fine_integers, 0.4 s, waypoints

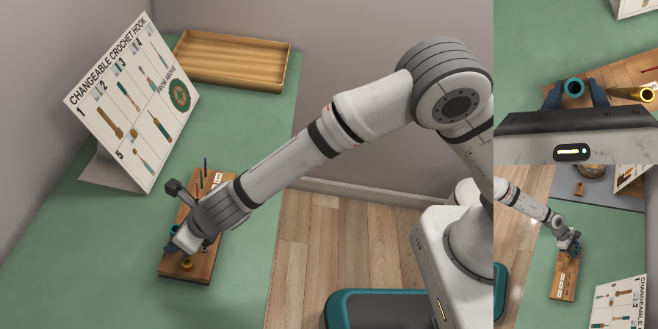R 727 -15 857, 48 -23 -84, -42 -91 1, 44. Camera 620 448 1590, -5 -68 -73, -100 1 5
72747,-1484,85720,28344,-6225,8200,4400

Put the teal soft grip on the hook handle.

72879,-1554,85511,28337,-6236,8239,400
